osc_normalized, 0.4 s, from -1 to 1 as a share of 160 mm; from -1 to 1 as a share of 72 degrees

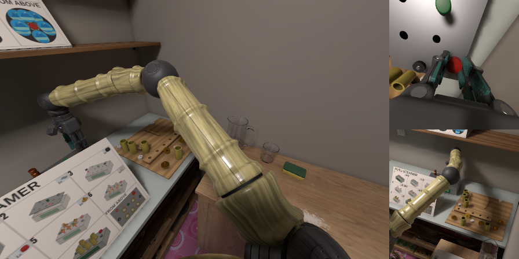R 892 82 117, -1 1 -100, 83 55 0, 31. Base. Camera 121 -54 571, 66 -50 -56, -60 -80 0

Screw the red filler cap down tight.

[0.000, 0.000, 0.000, -0.003, 0.000, -0.605, 0.54, 0.000, 0.000, 0.000]
